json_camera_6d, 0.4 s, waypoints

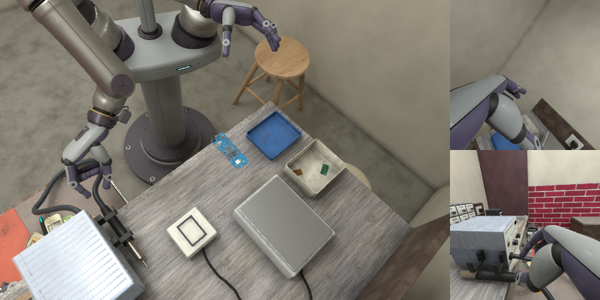R -305 89 726, 16 91 39, -84 34 -44, 10, tips 17 28 136, 24 72 137, 6 35 96, -11 30 87. L 63 -253 751, 25 94 -23, -97 24 -5, 106, tips 17 12 136, 28 -115 137, 5 -116 138, -18 -116 134. Camera 781, 6 -47 -88
{"right": {"position": [-0.305, 0.089, 0.726], "rotation": [0.527, 0.259, -0.810, -0.835, 0.336, -0.436], "gripper": 0.010, "thumb": [0.017, 0.028, 0.136], "index": [0.024, 0.072, 0.137], "middle": [0.006, 0.035, 0.096], "ring": [-0.011, 0.030, 0.087]}, "left": {"position": [0.063, -0.253, 0.751], "rotation": [-0.003, -0.233, -0.972, -0.969, 0.241, -0.055], "gripper": 0.106, "thumb": [0.017, 0.012, 0.136], "index": [0.028, -0.115, 0.137], "middle": [0.005, -0.116, 0.138], "ring": [-0.018, -0.116, 0.134]}}

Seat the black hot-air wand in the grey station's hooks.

{"right": {"position": [-0.306, 0.096, 0.736], "rotation": [0.527, 0.286, -0.800, -0.838, 0.334, -0.432], "gripper": 0.017, "thumb": [0.017, 0.025, 0.137], "index": [0.025, 0.078, 0.139], "middle": [0.005, 0.036, 0.098], "ring": [-0.011, 0.030, 0.088]}, "left": {"position": [0.063, -0.253, 0.751], "rotation": [-0.003, -0.233, -0.972, -0.969, 0.241, -0.055], "gripper": 0.106, "thumb": [0.017, 0.012, 0.136], "index": [0.028, -0.115, 0.137], "middle": [0.006, -0.116, 0.138], "ring": [-0.018, -0.116, 0.134]}}
